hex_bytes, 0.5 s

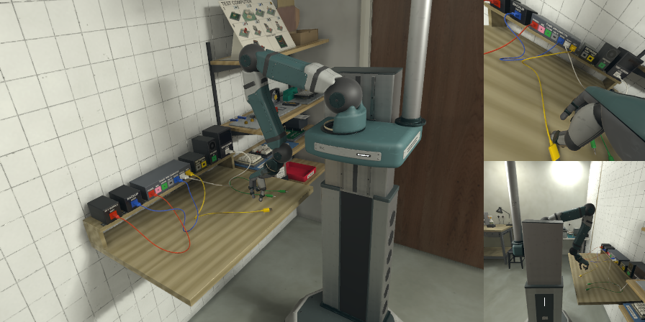R -13 715 1241, -12 98 -15, -65 4 76, 14, tips 15 26 124, 15 67 125, 6 43 74. Base. Camera 1589, -4 40 91, 99 11 0

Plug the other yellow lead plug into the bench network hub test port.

74A79589A7FF79F7ECDA2800800800800800800800800800800800800
